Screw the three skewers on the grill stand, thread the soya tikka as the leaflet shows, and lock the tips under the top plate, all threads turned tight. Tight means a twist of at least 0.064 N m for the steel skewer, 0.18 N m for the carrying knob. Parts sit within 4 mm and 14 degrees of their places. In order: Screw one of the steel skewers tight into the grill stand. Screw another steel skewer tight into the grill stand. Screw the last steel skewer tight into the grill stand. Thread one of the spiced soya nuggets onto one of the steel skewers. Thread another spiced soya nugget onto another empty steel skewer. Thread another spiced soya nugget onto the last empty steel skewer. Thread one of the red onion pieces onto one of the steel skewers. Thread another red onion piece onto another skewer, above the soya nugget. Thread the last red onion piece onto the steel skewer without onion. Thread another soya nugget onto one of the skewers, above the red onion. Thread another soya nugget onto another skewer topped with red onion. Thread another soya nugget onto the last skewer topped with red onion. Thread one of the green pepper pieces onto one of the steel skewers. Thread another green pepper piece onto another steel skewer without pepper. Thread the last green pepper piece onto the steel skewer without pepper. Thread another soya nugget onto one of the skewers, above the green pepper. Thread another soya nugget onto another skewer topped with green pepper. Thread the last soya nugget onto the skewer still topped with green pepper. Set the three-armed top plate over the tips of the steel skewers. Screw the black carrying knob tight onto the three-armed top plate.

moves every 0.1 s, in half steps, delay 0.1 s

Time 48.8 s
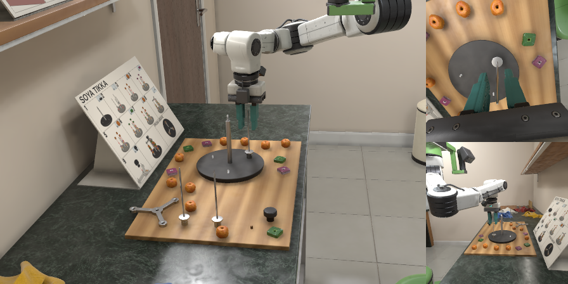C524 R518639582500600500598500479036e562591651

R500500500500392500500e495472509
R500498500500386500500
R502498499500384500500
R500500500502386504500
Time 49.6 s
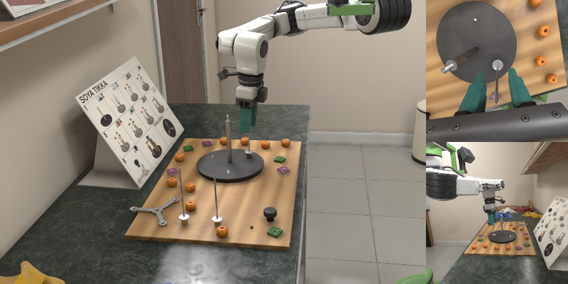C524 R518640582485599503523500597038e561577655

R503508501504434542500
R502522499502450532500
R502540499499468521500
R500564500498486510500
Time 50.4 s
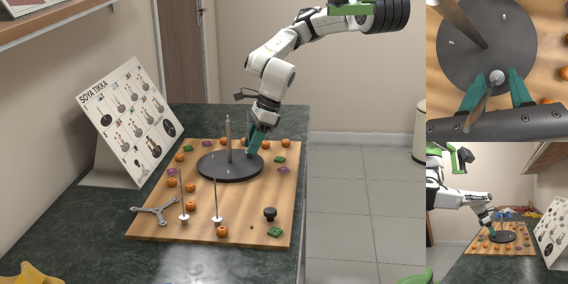C524 R518658582461592494484500599038e576586659

hold
R500500500
hold
hold
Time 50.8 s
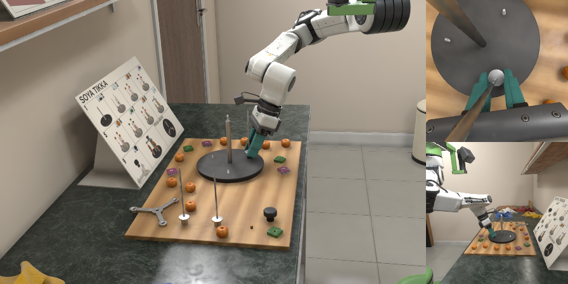C524 R518659582461592494484500599025e576587659

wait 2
R498498501500514500500
R498498501500530500500
R498498501500536500500
R500500500501536502500
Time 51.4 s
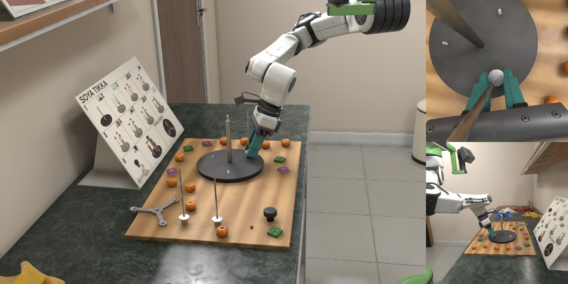C524 R518659582461592499497500600025e576592657

R500500500501536502500
R498498501500538500500
R498500501500538500500
R498500501498534501500
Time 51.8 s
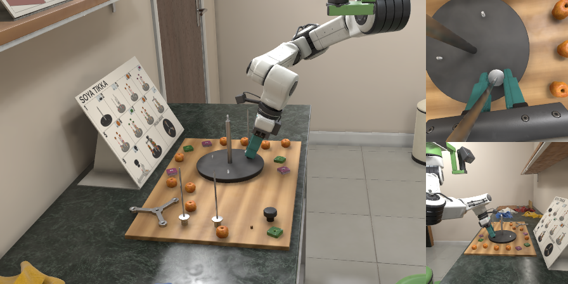C524 R518659582461592508520500598025e574598653

R498498501498522501500
hold
hold
R500500500501502502514
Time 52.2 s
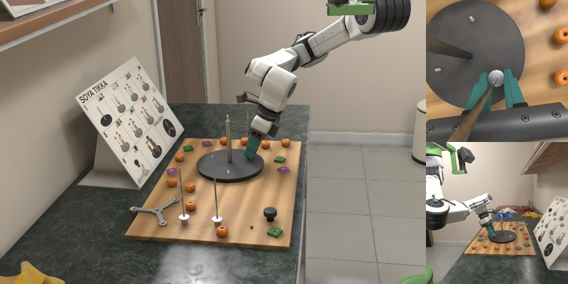C524 R518659582463592513535500594025e573603651

hold
hold
hold
hold
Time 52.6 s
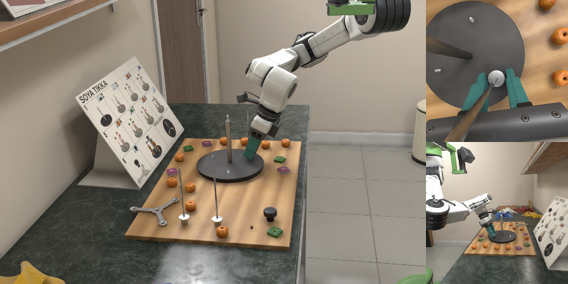C524 R518659582462591514535500594039e573603651

hold
R502496499
R506486499
R514476496
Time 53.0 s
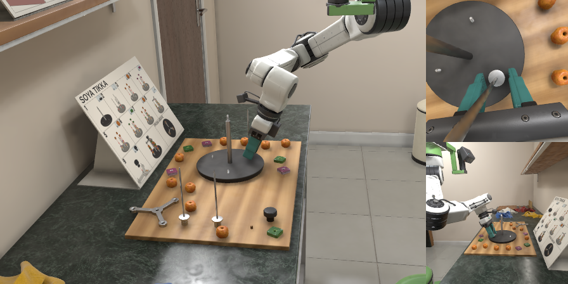C524 R518659582462591514536500593039e573603651

R526474485499496498500
R536478472501490497500
R518478458500476496500
R493478443498462492500
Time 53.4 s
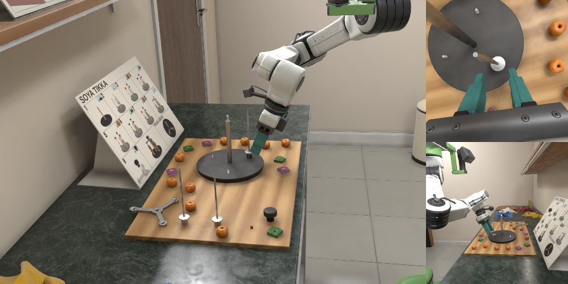C524 R524654578463592512530500595039e572602650

R475474432498450490500
R468470422499442487500
R466470419500438487500
R466470419501436488500
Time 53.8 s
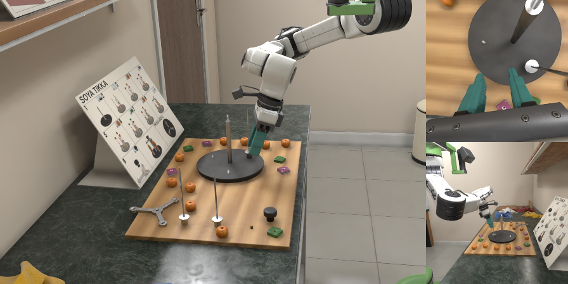C524 R519648563468595498493500600039e558597646

R468470418501436488500
R466468419504436489492
R466468419506438489500
R469470420506438490500
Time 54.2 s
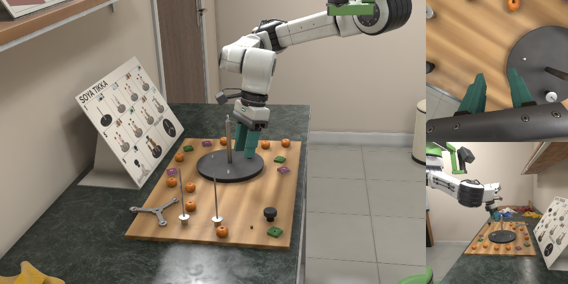C524 R511641544482598488444500583039e535586632

R469470420507436492500
R466468419507436492500
R466470419510438493492e440470411
R467470420511438495500
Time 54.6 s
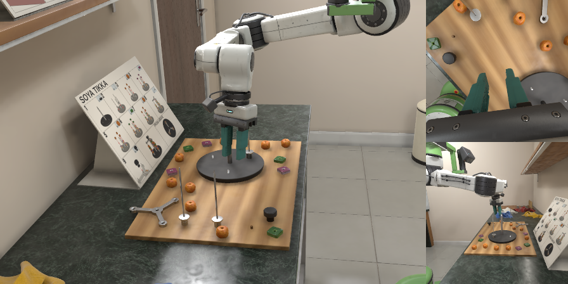C524 R504635526494599489413500549026e521578614

R467470420511436495496
R467468420510436498500
R471470423511440499500
R472472431509446500500
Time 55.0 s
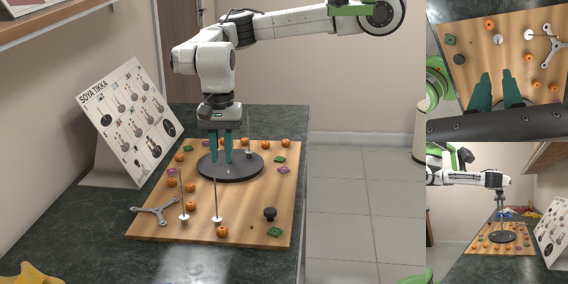C524 R497628510500600496400500505022e513571593

R479480450507460501500
R486488469505474502500
R493496486503488501500
hold
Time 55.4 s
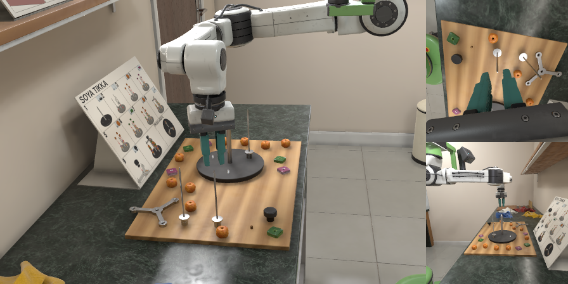C524 R494625502500600500401500484022e511567583

hold
hold
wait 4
R502516499
R504536498
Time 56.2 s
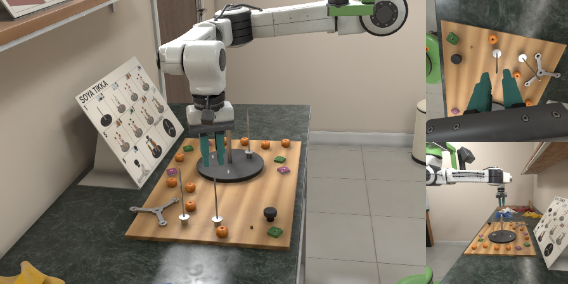C524 R494626502500600500401500484022e511568583

R502558499
R502568499
R500562500
R500546500
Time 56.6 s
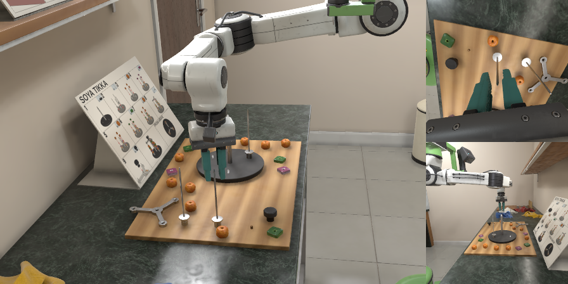C524 R494638502500600500401500484022e512575582

R500524500
hold
hold
R500500500500500500478
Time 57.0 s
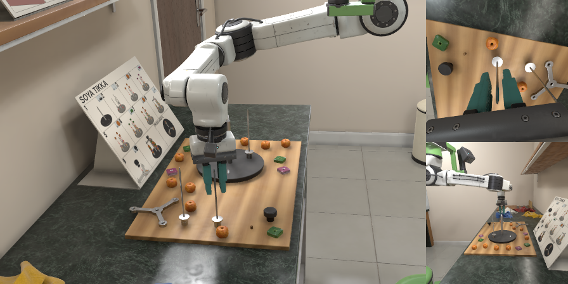C524 R494643502500600500401500484022e512576582

hold
hold
hold
hold
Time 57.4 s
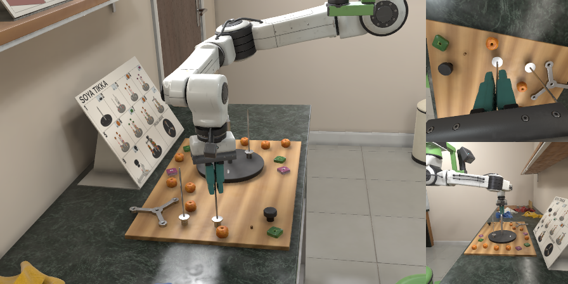C524 R494643502500600500401500484005e512576582

hold
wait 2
R500482500
R501464502500498500500
R501444511500494500500e499478516
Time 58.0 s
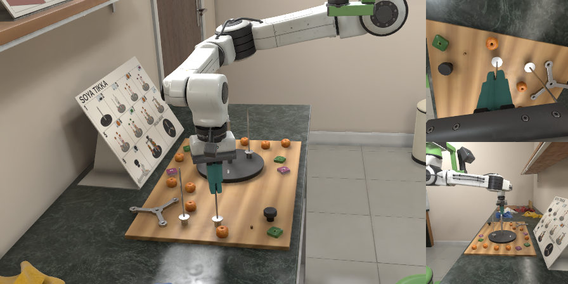C524 R494641502500600500401500484003e512574582

R499436522500488500500
R500448547500474500500
R499470569500460500500
R496488586500450500500
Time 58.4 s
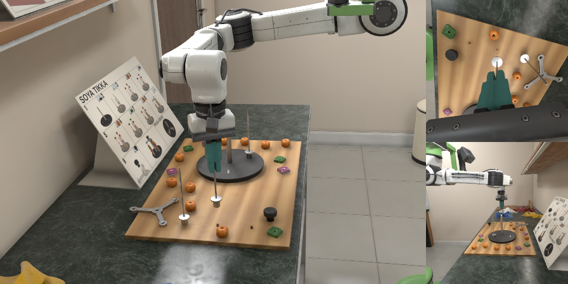C524 R494630509500600500405500470003e512569592

R497496592502446499500
R499500596502444499500
R499500598500444500500
R499500596499444498500
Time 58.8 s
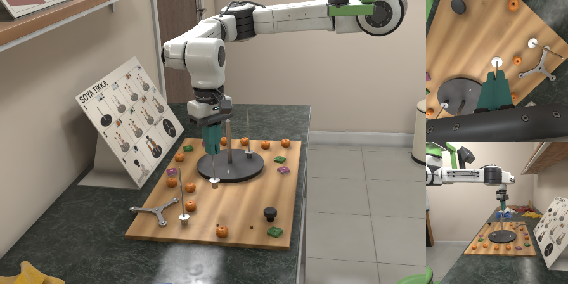C524 R493629528500600500424500436003e518568610

R499498596500444500500
R497498597502444499500
R497498597502444499500e544498570
R499500596500444500500
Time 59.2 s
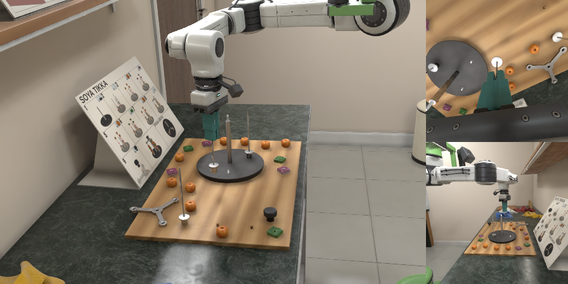C524 R492629549500600500455500410003e527567626

R499500596500444500500
R499498596500444500500
R498498594502444499500
R498498589502448499500
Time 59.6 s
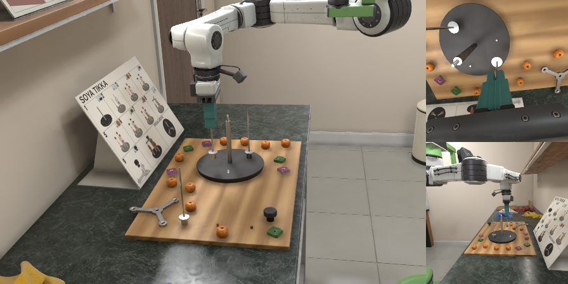C524 R492629569500600500495500400003e538566640

R496500581500454500500
R498500561500464500500
R500498538500478500500
R501498515500490500500
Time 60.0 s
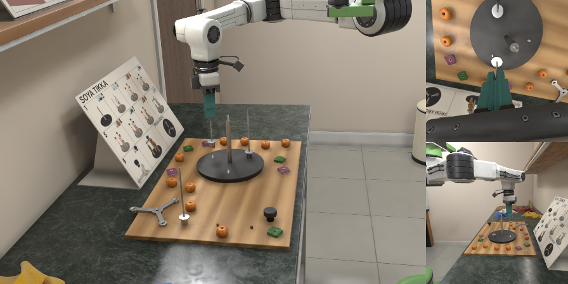C524 R491629584500600500525500403003e546565647

hold
R500500500
hold
hold
R500516500
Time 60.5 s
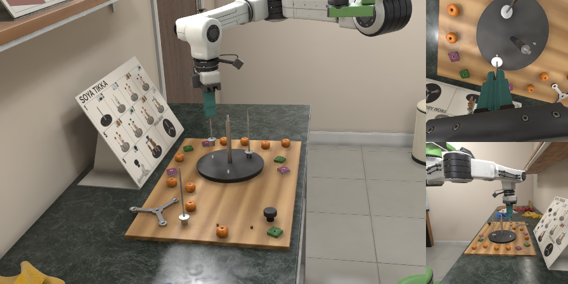C524 R491629585500600500527500404003e546565647

R499532498
R499540498
R499534498501498502500
R500524500
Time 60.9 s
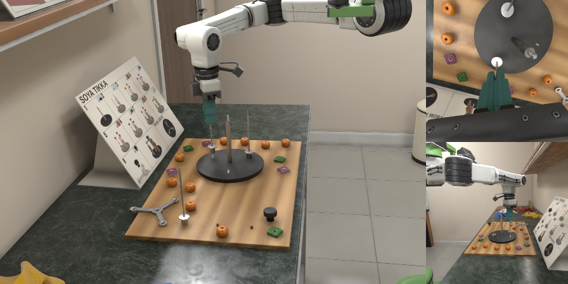C524 R491636585500600500527500404003e546568647

R500514500
R500506500
hold
hold
R500502500500530500500e502510499
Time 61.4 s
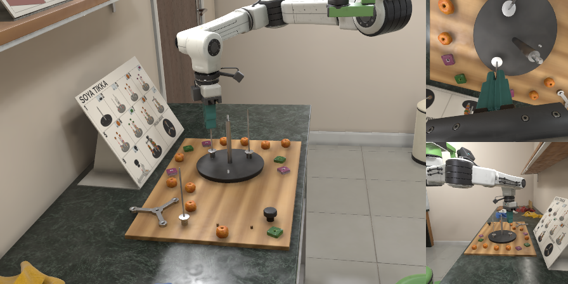C524 R491638585500600500528500404003e546569646

R500502500500562500500
R500502500500592500500
R500502500500610500500
R500502500500620500500e501520497
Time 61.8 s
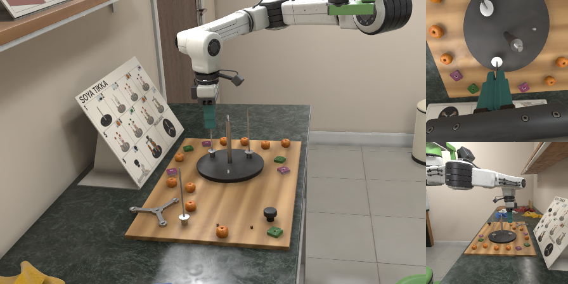C524 R491638585500600500469500405003e546571646

R500502500500622500500
R500502500500622500500
R500502500500622500500
R500502500500622500500e504522498
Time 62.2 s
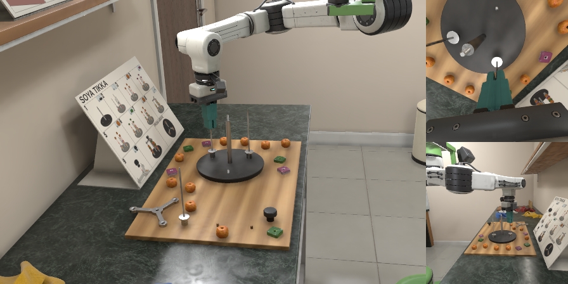C524 R491638585500600500407500464003e547575646

R500502500500622500500
R500502500500622500500
R500502500500622500500
R500502500500622500500e505526497
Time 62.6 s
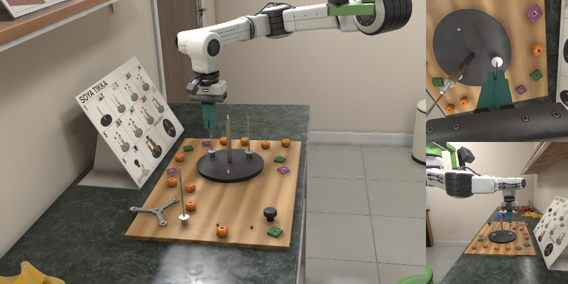C524 R491638585500600500413500548003e547578646

R500502500500622500500
R500502500500622500500
R500502500500622500500
R500502500500622500500e506532493
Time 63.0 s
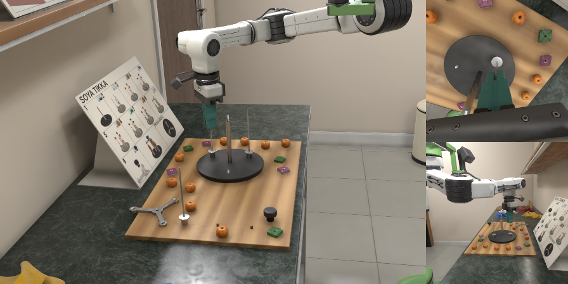C524 R491638585500600500481500598003e548583645

R500502500500622500500
R500502500500622500500
R498502501500622500500
R498502501500622500500
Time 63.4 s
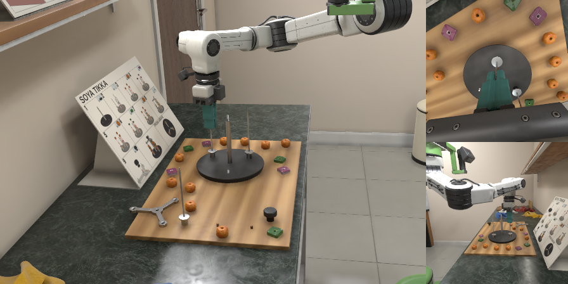C524 R491638585500600500564500577003e549589643

R500502500501622502500e506538489
R500502500500622500500
R500502500500622500500
R500502500500622500500
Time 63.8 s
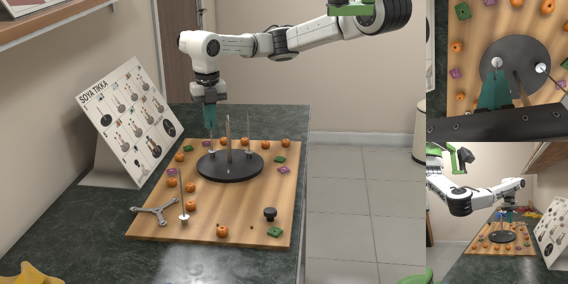C524 R491638585500600500600500500003e550596641

R500502500500618500500
R500502500500598500500e502510495
R500502500500572500510
R500502500500540500500
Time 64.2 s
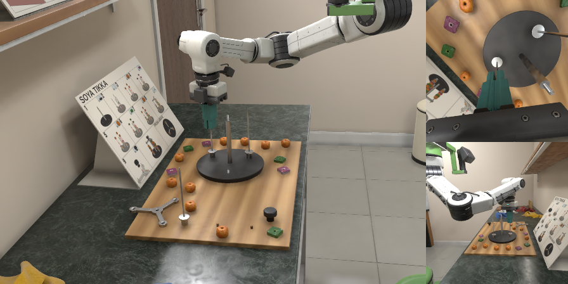C524 R491638585500600500579500439003e550599639

hold
hold
R500500500498496501500
R500500500498472501500
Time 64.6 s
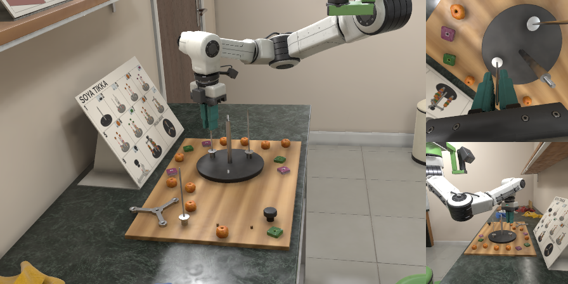C524 R491638585500600500572500431013e550600639

R500500500500444500500e495462518
R500498500500416500500e491442524
R500498500500398500500
R500498500500390500500
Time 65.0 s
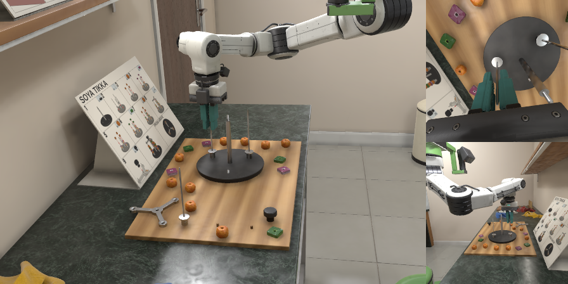C524 R491639585500600500595500470013e549594642

R500498500500388500500
R500500500500388500500
R500500500500388500500
R500498500498388501500
